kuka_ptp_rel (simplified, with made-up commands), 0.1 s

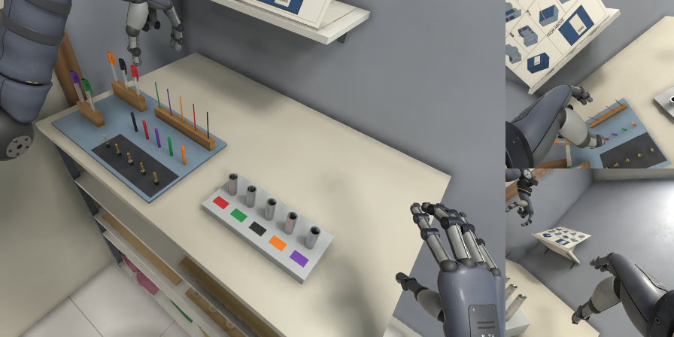R joints 11 61 -39 94 26 38 30, 542 -254 181, 67 61 -43, 32 28 90, 96, tips 15 -12 123, 21 106 124, 4 106 125, -13 107 122, -28 104 102. L joints 37 20 -1 114 21 -112 10, 551 280 279, 0 0 -100, -100 0 0, 74, tips 15 -2 124, 24 -89 125, 6 -92 125, -10 -40 66, -21 -39 60. Torso joints 816. Base. Camera 214 -183 553, 58 38 -72, 61 -79 8

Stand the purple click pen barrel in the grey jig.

L: GRIP(51.0)
L: SET_thumb({thumb_x 0.0, thumb_y -4.2, thumb_z 0.0})
L: SET_index({index_x 0.5, index_y 2.5, index_z -0.1})
L: SET_middle({middle_x 0.0, middle_y 3.2, middle_z 0.0})
